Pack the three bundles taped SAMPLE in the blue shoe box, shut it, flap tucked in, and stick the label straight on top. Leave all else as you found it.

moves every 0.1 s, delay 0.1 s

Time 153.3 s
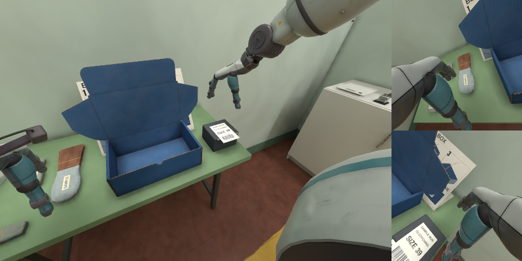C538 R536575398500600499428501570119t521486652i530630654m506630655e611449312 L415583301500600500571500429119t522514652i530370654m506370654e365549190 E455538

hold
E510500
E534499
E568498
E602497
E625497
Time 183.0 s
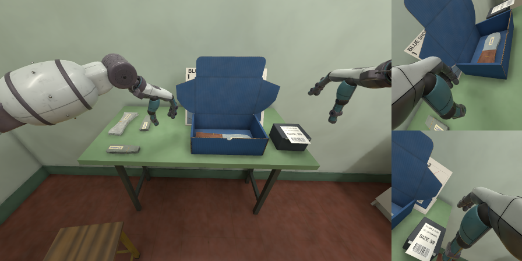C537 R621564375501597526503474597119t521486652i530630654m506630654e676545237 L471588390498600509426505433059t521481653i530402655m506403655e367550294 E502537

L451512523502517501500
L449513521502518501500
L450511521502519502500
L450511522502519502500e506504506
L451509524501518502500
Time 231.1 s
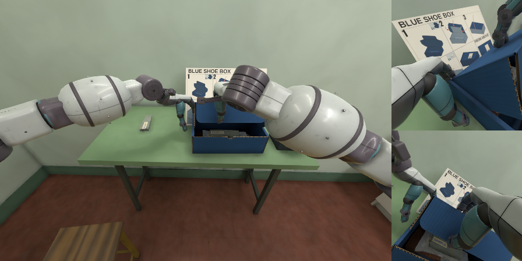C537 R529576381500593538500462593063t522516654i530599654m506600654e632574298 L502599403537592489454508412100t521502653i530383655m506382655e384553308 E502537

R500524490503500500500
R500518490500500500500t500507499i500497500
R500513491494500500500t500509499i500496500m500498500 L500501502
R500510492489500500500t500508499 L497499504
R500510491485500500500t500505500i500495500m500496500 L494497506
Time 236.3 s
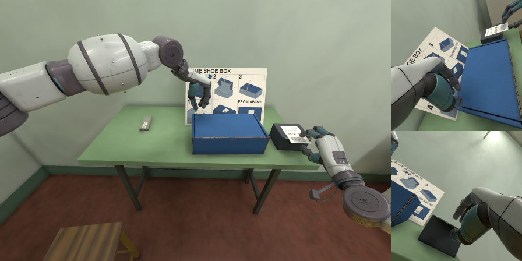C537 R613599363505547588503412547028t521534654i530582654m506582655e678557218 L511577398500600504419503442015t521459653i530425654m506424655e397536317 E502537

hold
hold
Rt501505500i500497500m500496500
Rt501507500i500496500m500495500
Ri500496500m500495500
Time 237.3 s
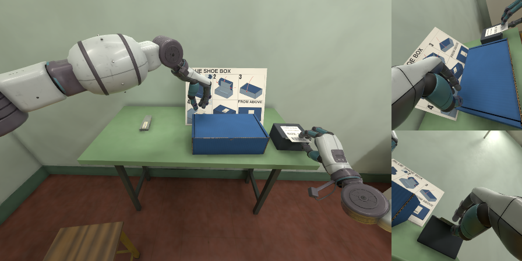C537 R614599364505547588503412547008t522544654i530574655m506572655e678558219 L511577398500600504419503442015t521459653i530425654m506424655e397536317 E502537

Rt499505500i500495500m500495500
Rt500505500i500495500m500494500
Ri500495500m500498500
Rt500506498i500497499m500497499
Rt502517493i500491496m500495496
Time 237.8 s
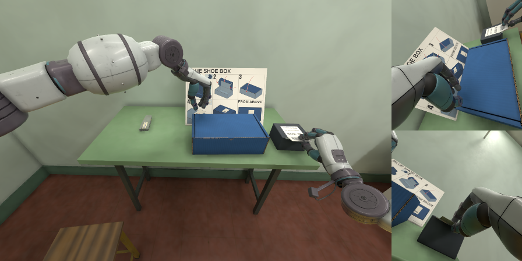C537 R614599364505547588503412547000t521549654i530567655m506568656e678558219 L511577398500600504419503442015t521459653i530425654m506424655e397536317 E502537

Rt503526489i499485493m501491495
Rt503528487i499483492m501490494
R500497500t503526489m501489495
R500489499
R500481499
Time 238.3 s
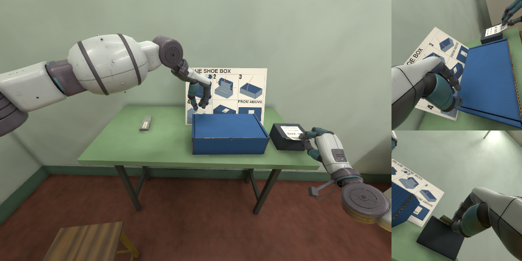C537 R614598364505546588503411546000t521552653i529567654m506566654e678558219 L511577398500600504419503442015t521459653i530425654m506424655e397536317 E502537

R500476499i500482493
R500472500t504519492i500484493m500496498
R499468500
R494466501t503519492
R485465504501500500500t503520491
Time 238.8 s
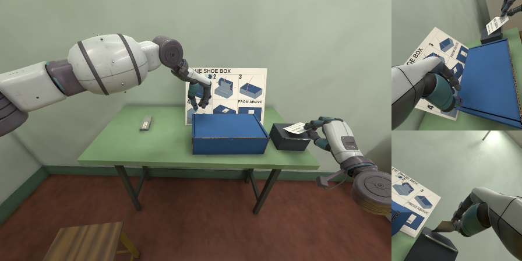C537 R614584364505547588503412547000t521555652i530567654m506562653e679551217 L511577398500600504419503442015t521459653i530425654m506424655e397536317 E502537

R475470507502500500500e498510514
R466476510503499500500t503521491i499483493
R459483512504499500500t503522490i499482492
R453491513504499500500i498482492
R450494514505499500500e483545542
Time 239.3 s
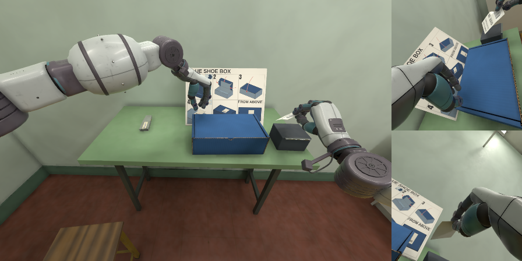C537 R597571368504543590502410543000t522555652i532566654m506562653e677558225 L511577398500600504419503442015t521459653i530425654m506424655e397536317 E502537

R449496515505499500500e479544545
R448498515505499499500e475544546 Le501496499
R447501515505499499500e470544545
R447503515504499500500e466542544
R447504515505499500500e464539542
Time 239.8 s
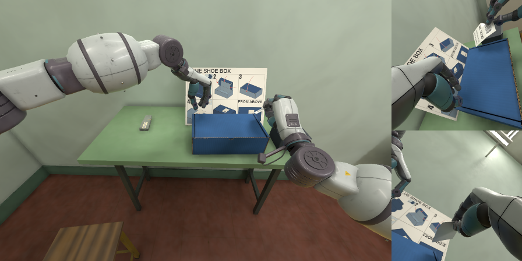C537 R571570376504536593501407536000t520555652i529567654m506562652e666581247 L511577398500600504419503442015t521459653i530425654m506424655e397535317 E502537

R448506515505499500500e463536539
R450508514504499500500e462533536
R458508512504499500500e466527529
R468507509e474519520
R481504505e484511511
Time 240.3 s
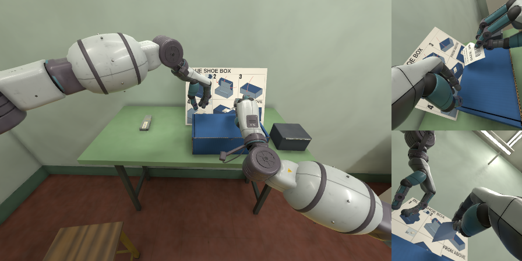C537 R546573383503529596501404529000t520555652i529567654m506562652e647599266 L511577398500600504419503442015t521459653i530425654m506424655e397535317 E502537

R492501502501500500500e493504505
R498501500t506522490i500481491m501497499
hold
hold
R500500500500500505500i502482492m500498499
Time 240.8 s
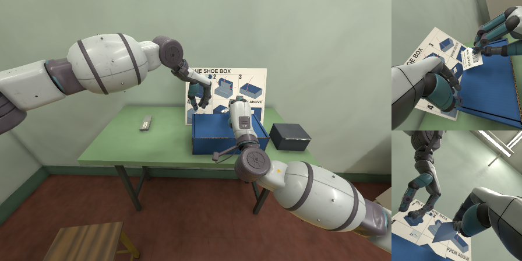C537 R543574384503528596501404528000t520555652i526567654m506562653e643602269 L511577398500600504419503442015t521459653i530425654m506424655e397535317 E502537

R500499500500501510500
R500500500500503514500
R501500500500504517500i502480491e483517503
R500501500500504518500
R500500500500504519500
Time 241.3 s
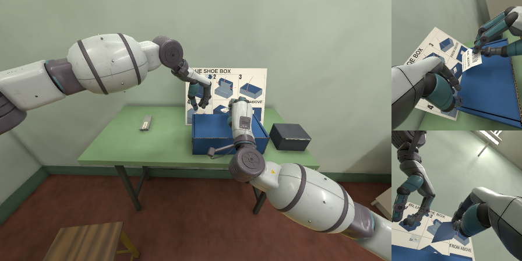C537 R543574384500528596523407528000t522555652i533566654m506563653e638607270 L511577398500600504419503442015t521459653i530425654m506424655e397535317 E502537

R500501500500504518500t503520491i494484492m500497498
R500500500500503517500e481517504
R500500500500503514500
R500499500501503510500t507519492i496484492m501495498
hold
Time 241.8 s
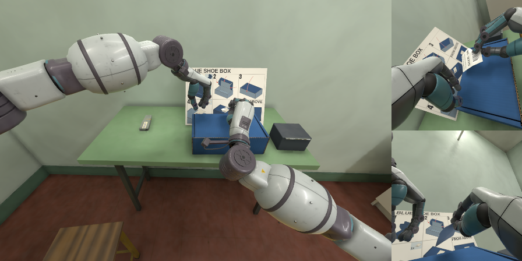C537 R543573384496528596550417526000t520557651i532565653m505564653e628616271 L511577398500600504419503442015t521459653i530425654m506424655e397535317 E502537

hold
R500500500500500500500
hold
R500501500 L502500500
R498505498499499500500 L511500499
R497510497498497500500 L523501497
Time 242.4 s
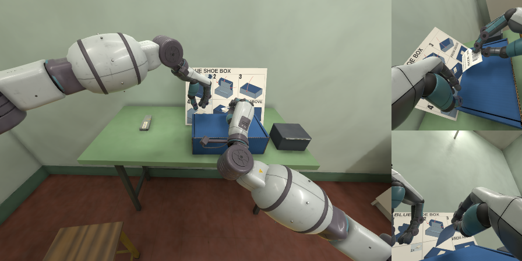C537 R543573384497528596552419525000t519557651i530565653m506563653e626618271 L512577398500600504419503442015t521459653i530425654m506424655e397535317 E502537

R498513495497497500500t509519492e507498493 L535502496
R499513495497497500500 L541503497
R499511494497498500500 L544505498
R500510493496500499500 L542508499e532500513
R500509494495500499500 L536510500e529499511
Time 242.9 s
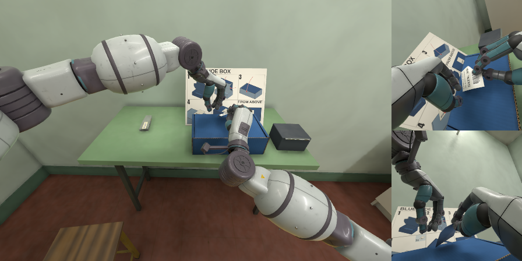C537 R541580381493532594551420531000t519557651i530565653m506563653e629618268 L529578397500600504419502442015t521459653i530425654m506424655e409536323 E502537

R500510496495500500500 L530512500e525502509
R500509498496500500500t510519492 L521514500
R499508498497500500500 L512514500
R499505499 L505508500
hold
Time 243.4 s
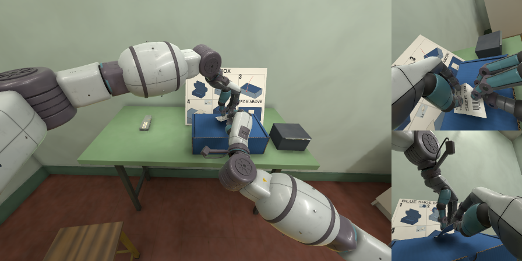C537 R541584379493539592550422536000t519557651i530565653m506563653e629619267 L542584397500600504419502442015t521459653i530425654m506424655e420537326 E502537

L500500500500500500500
hold
Rt511519492i499482492
R499500500500503500500 L499501500
R498500500500505500500i498481491 L498503500
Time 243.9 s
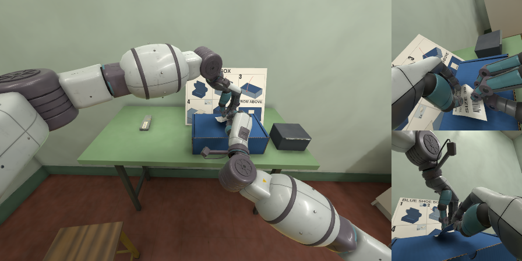C537 R541585379493539592551422537000t520557651i531565653m506563653e629619266 L543585397500600504419502442015t521459653i530425654m506424655e420537327 E502537

R497500500500506500500 L497505500
R498500500500505500500 L497508500
Ri491482490e494500505 L499510500
R500500500 L500512499
L500511499
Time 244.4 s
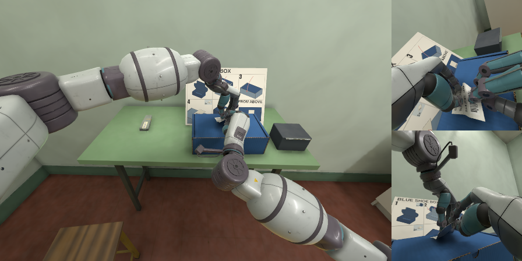C537 R541585379500539592553422533000t523557651i537563653m506562653e624622269 L542588397500600504419502442015t521459653i530425654m506424655e419539326 E502537

R500500500t512520491i497482491 L499512500m500499500
L499512500
L499513501m500498501
Rt514521491i501482492m500499499 Lm500498502
L498511501m500497503
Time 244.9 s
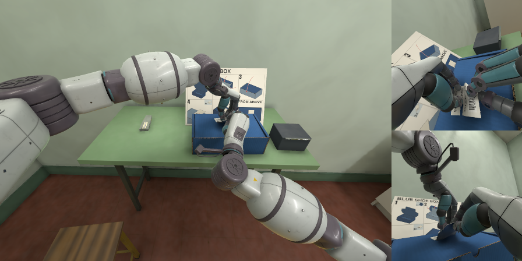C537 R541585379500539592554422533000t519555651i527566654m506561652e624621269 L542590397501600505418503442015t521460653i530425654m506426653e419541327 E502537

hold
hold
R500499500 L498507501m500496503
R500500502 L498502501e498497499
R500501502 L496495501m499496503
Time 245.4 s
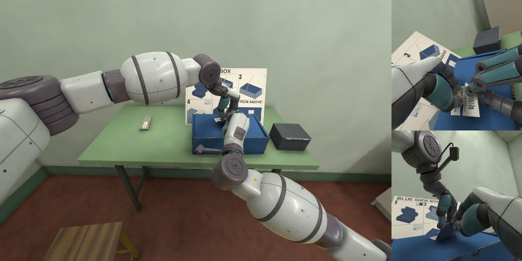C537 R541585380500539592554422533000t520556651i529567654m506562652e624621269 L542590397500600504418503442015t521460653i530425654m506426654e419541327 E502537

R500502502t513520491i500480491 L491489501
L481488499
L472489498m500501499
R499500500i497478489 L465495497m500502498e470498489
L464502496e468500487
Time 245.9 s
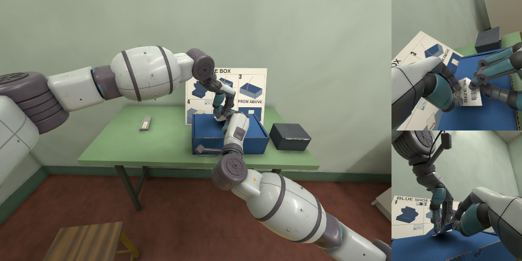C537 R541586380500539592553422533000t521556651i532566654m506563653e624621269 L535586396500600504419503442016t521459653i530424654m505422656e413538324 E502537

L470508497
L479511497
L489514498
L496513499
L499511501
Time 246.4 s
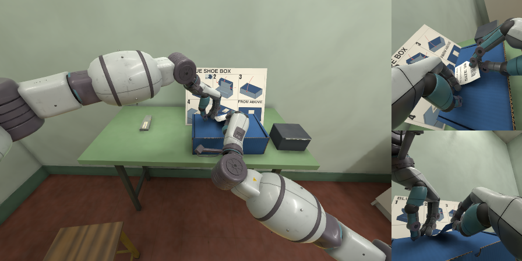C537 R541586380500539592553422533000t521556651i532565654m506563653e624621269 L522589395501600504419503442015t521459653i530424654m505424655e402540320 E502537

L500510501
L500511501
Lt500501500
hold
hold
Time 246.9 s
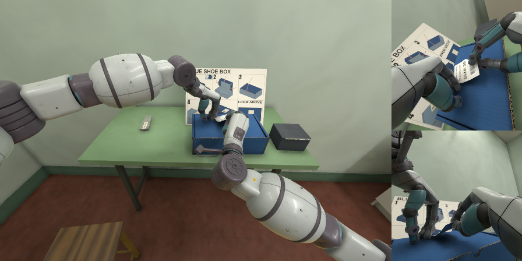C537 R541586380500539592553422533000t521556651i532565654m506563653e624622270 L522591395500600504419503442015t521459653i530424654m505424655e402542320 E502537

Rt513520491
Lt500501501
R500501502
R501502503
hold
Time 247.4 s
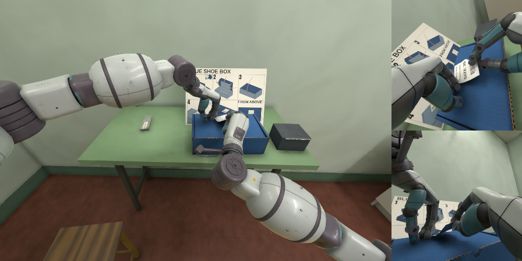C537 R541586380500539592553422533000t521556651i532565654m506563653e624622270 L522591395500600504419502442015t521459653i530425654m505424654e402542320 E502537

hold
hold
L499504501i500499501
Rt510515494i497483492m500498500 L500497501t501502501
R501499501t503505499i499494498m500499500 L502489501e500491500
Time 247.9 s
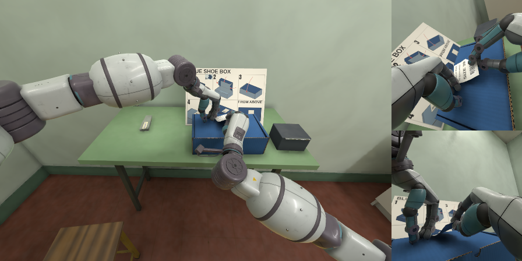C537 R541586381500539592553422533000t521556651i532565654m506563653e624622270 L522591395500600503419502442014t521459653i530424655m505424654e402541320 E502537

R503495499t500499500i500501500m500501500 L506481501t500501500
R504494498 L513479502t500499499i500501499
R505495498t500499500i500501500m500502500 L521483504
R504496499t500499500i500501500 L529491506
R504496499t500497500i500503500m500503500 L532497506
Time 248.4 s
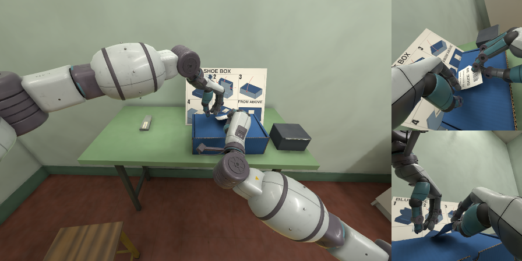C537 R542584380500539592553422533000t521555652i532568654m505564653e625621269 L527583396500600504419502442016t522460653i530425655m505424654e407537322 E502537

R504496499t501490501i500507500m500509500 L531501504e526497509
R504496499t501483501i498512500m500511500 L525503504e523497508
R502497499t501480501m500513501 L518504503
Rt500482500i498505500m500507501 L511507502
Rt500488500 L505504501
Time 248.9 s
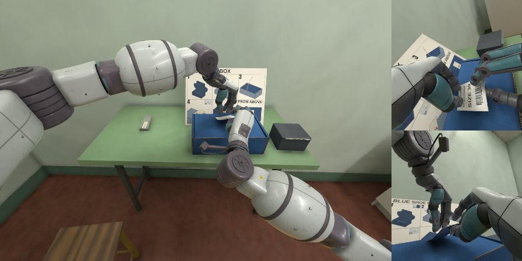C537 R544582380500539592553422533017t522539653i531578654m505576653e626620269 L540583398500600503419502442015t522460653i530425654m505424654e419536326 E502537

L502503500
Rt500498500
Rt499501500
Rt499503500
Rt499505500
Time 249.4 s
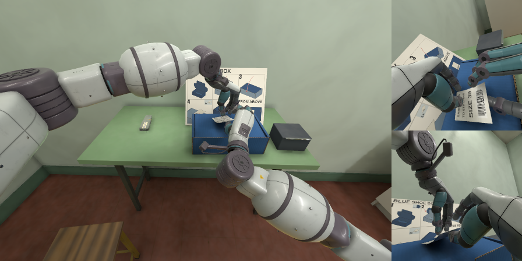C537 R544582380500539592553422533030t522528653i530579654m505579654e626620269 L542584398500600504419502442015t522460653i530425654m505424654e420537327 E502537

Rt500505501
Rt500505501
R500499499t500504501
Rt500504500
hold
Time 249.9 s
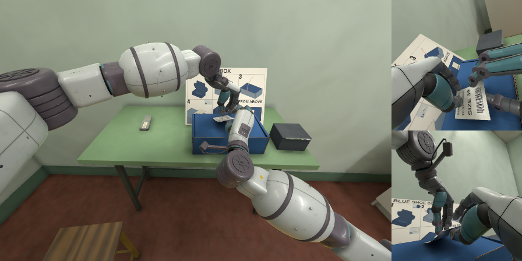C537 R544582379500539592553422533024t521535654i530579654m505579654e626620269 L542584398500600504419502442015t522460653i530425654m505424654e420537327 E502537

Rt500502500
hold
Rt500501500
R500500499500502500500
R498500499500506500500
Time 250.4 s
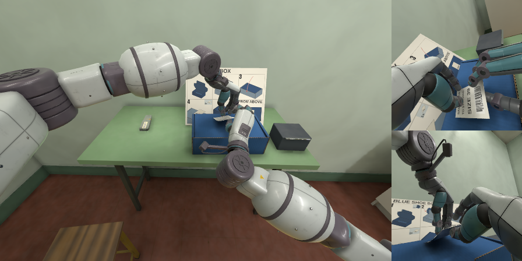C537 R544582379500539592553422533021t521538654i530579654m505579654e626620269 L542584398500600504419502442015t522460653i530425654m505424654e420537327 E502537

R497500499500509500500t500500499e480506511
R496500500500511500500t500499499
R497500500500511500500
R497500499500509500500
R498500500500506499500t500499500
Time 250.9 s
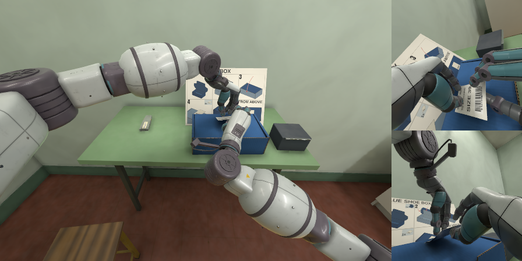C537 R543582379514539591558422525021t521537653i530579654m505579654e617623273 L542585398500600504419502442015t522460653i530425654m505424654e420537327 E502537

R499500500
R500500500500501500500t500499501
hold
hold
hold
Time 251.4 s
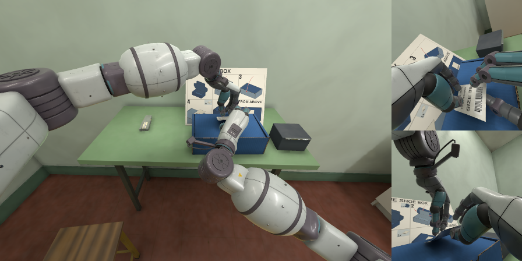C537 R543582379519539590559422522023t521536653i530579654m505579654e613625275 L542585398500600504419502442015t522460653i530425654m505424654e420537327 E502537

hold
R500501500 L503504500
R500503499 L505508499
R500504499t500501500 L506511499
R501504500 L504511499
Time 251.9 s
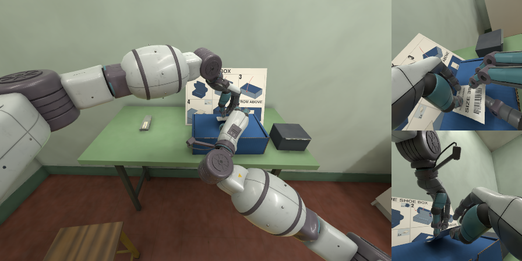C537 R543583378519539590559422522023t521536654i530579654m505579654e613625274 L543587398500600504419502442015t522460653i530425654m505424654e421538327 E502537

L502511499
R500502501 L500511499
L500509500
Rt501500499 L500509500
hold
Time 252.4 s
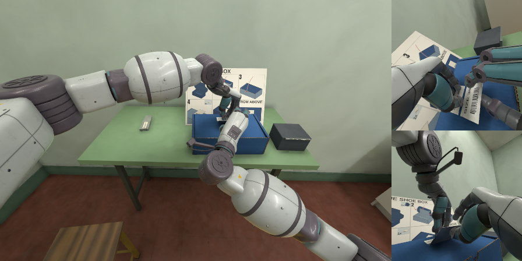C537 R543584379519539590559422522022t521537654i530579654m505579654e613625274 L544590398500600504419503442015t522460653i530425654m505424654e421540327 E502537

hold
L500509501t500500501
hold
R500500500 Li500499501
R500500498t501501500
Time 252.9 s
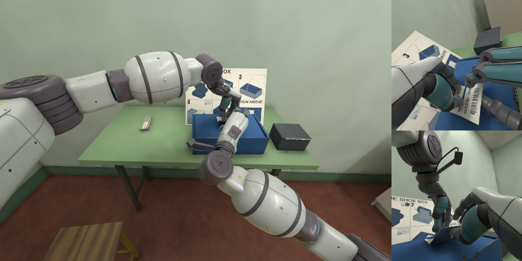C537 R543584379519539590559422522022t521536653i530579654m505579654e613625274 L544590398500600504419502442015t521459653i530425654m505424654e422541328 E502537

R500500495
R500500491t502502500e503500498 Li500499500
R500500488t502503500e504500497
R499498484e504501496
R499496481t500507499e503502494 Lt499500500
